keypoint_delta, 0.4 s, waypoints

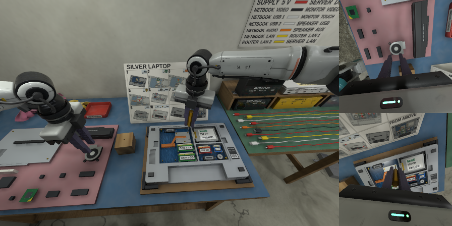R 87 405 346, 0 100 0, 93 0 -36, 17. L -307 419 243, 0 100 0, -5 0 100, 26. Base. Head 0 45. Camera 1333, 0 71 71, 100 0 0

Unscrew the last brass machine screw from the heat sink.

R498506500519500476484500524 L500500501501501495500501504 B500500500 E500500
